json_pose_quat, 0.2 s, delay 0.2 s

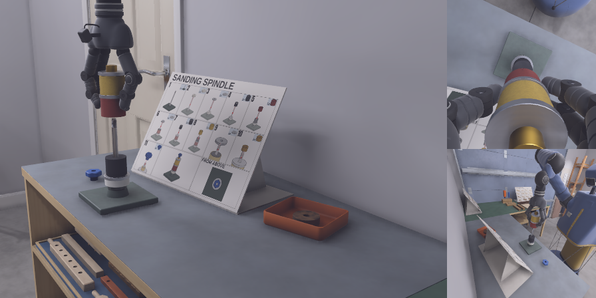R 617 148 239, 0 0 -100, -66 75 0, 45, tips 0 -34 176, 15 34 178, -15 34 178. Base. Camera 592 -1005 425, 22 94 -26, 97 -23 1
{"arm": {"position": [0.617, 0.148, 0.239], "rotation": [0.000, -0.354, 0.935, 0.002], "gripper": 0.045, "thumb": [0.000, -0.034, 0.176], "index": [0.015, 0.034, 0.178], "middle": [-0.015, 0.034, 0.178]}, "base": [0.000, 0.000, 0.000]}

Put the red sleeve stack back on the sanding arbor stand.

{"arm": {"position": [0.617, 0.148, 0.217], "rotation": [0.001, -0.355, 0.935, 0.002], "gripper": 0.030, "thumb": [0.000, -0.019, 0.172], "index": [0.015, 0.022, 0.175], "middle": [-0.015, 0.022, 0.175]}}
